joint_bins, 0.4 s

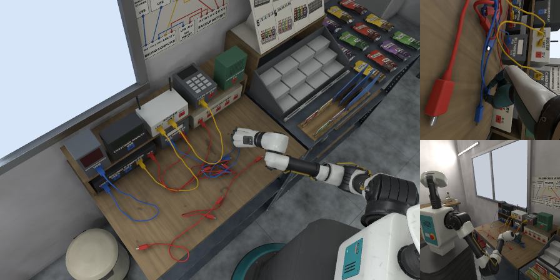R joints -5 33 110 5 -50 -25, 475 -440 843, 34 -62 -71, 88 48 0, 3, tips 15 34 124, 16 60 126, 6 44 69, -10 40 61, -21 40 55. Torso joints 332. Base. Camera 398 256 1967, 14 -49 -86, -94 -35 5

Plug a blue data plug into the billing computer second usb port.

133 121 138 107 112 126 0 129 126 130 128 130 130 128 128 126 128 129 126 127 128 126 128 128 128 128
